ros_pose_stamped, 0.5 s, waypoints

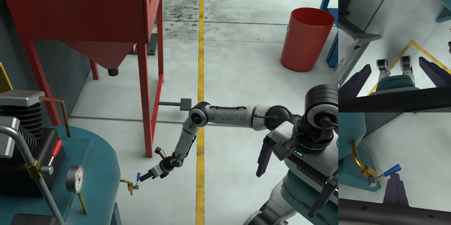R 340 -705 265, 47 -50 -73, -88 -24 -40, 0. L 372 -41 981, 0 0 -100, 0 -100 0, 128. Camera 832 85 1596, -47 -55 -68, -76 65 0
right_pose: {position: {x: 0.3403, y: -0.7050, z: 0.2646}, orientation: {x: 0.694, y: -0.617, z: 0.368, w: 0.036}}
right_gripper: {position: 0.0000}
left_pose: {position: {x: 0.3720, y: -0.0407, z: 0.9814}, orientation: {x: -1.000, y: -0.001, z: 0.001, w: 0.001}}
left_gripper: {position: 0.1280}

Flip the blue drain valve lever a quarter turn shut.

right_pose: {position: {x: 0.3432, y: -0.7082, z: 0.2773}, orientation: {x: 0.689, y: -0.613, z: 0.385, w: 0.037}}
left_pose: {position: {x: 0.3710, y: -0.0386, z: 0.9820}, orientation: {x: -1.000, y: -0.001, z: 0.000, w: -0.001}}
